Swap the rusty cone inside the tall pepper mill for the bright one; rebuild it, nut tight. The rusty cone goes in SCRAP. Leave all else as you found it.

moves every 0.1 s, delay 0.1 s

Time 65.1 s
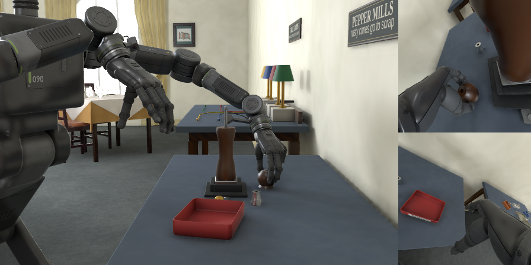C508 R472528474500600500589500454096t515488623i521606624m504606625r487607622l472604602e397501430 L550580572500600500462500593047t515486624i524424625m506424625r490458556l478458551e488497636

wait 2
Lt501482497m500509498r500499500
Lt500491499i500504500m500504499
Lt500501500i500499500m500500501r500501500
Lm500499500r500501500
Lt500501500i500498500m500498500
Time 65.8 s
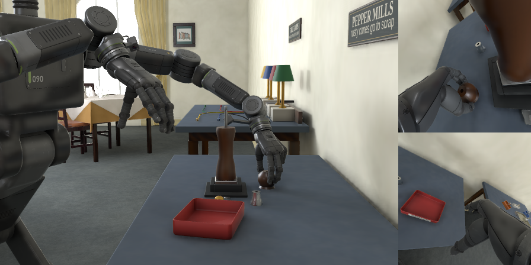C508 R473528474500600500589500454096t515488623i521606624m504606625r487607622l472604602e397501430 L550580572500600500462500593050t515488624i524423625m506423626r490458556l478458551e488497635

Lt500501500i500498500m500498500
Lt500503500i500497500m500497500
L499499500
Lt500499500r500501502l500501501
L499493500t500503500i500494500m500494500r500501506l500502505
L499484500t500505500i500492500m500492500r500501505l500502504
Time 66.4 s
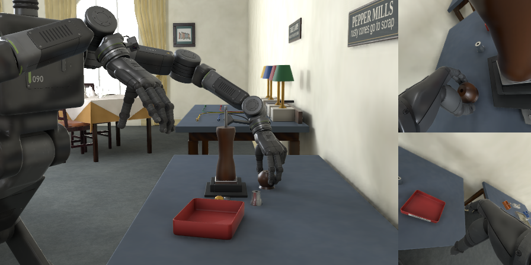C508 R473528474500600500589500454096t515488623i521606624m504606625r487607622l472604602e397501430 L550581572500600500462500593056t515490624i524419625m506419626r490459557l478458551e488497635

L499473500l500500504
L499465499r500500502l501501504
L499466499l501501504
L499472500r500500502e498484505
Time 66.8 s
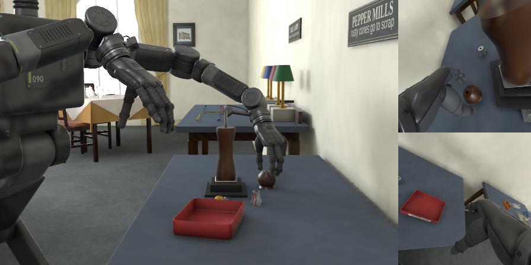C508 R473528474500600500589500454096t515488623i521606624m504606625r487607622l472604602e397501430 L550572572500600500462500593068t515495624i524412625m506412626r490460562l478460557e487493638

L498483499r500500502
Lr500500502l500500501
Lr500500502
hold
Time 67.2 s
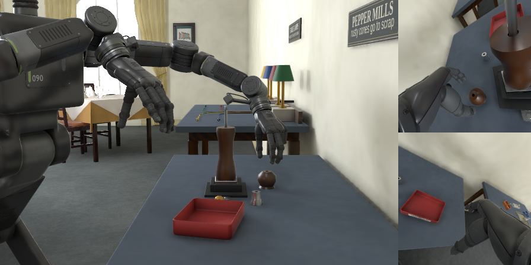C508 R473528474500600500589500454096t515488623i521606624m504606625r487607622l472604602e397501430 L550565572500600500462500593069t515495624i524412625m506411626r490460565l479461559e486488639

L499498500
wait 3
L499498499
hold
hold
L499498500
hold
hold
Lt500502500i498497500m499507498
Lt500507500i496491500m498527488
